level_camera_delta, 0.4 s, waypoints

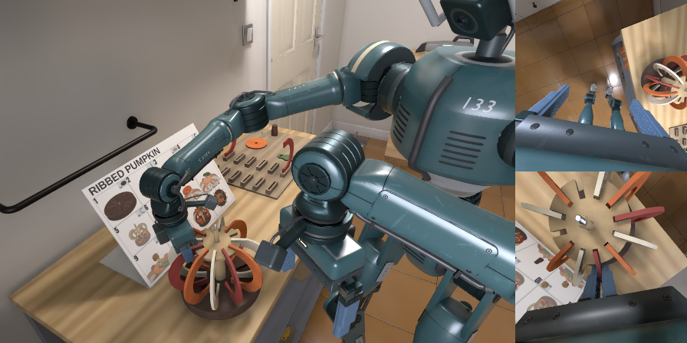R -165 574 537, 12 99 7, 49 0 -87, 6. L 72 393 298, 0 100 0, -49 0 87, 110. Base. Camera 719, 0 54 84, 100 1 0

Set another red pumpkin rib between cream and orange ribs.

R500501500500500500517 L500500500 B500500500
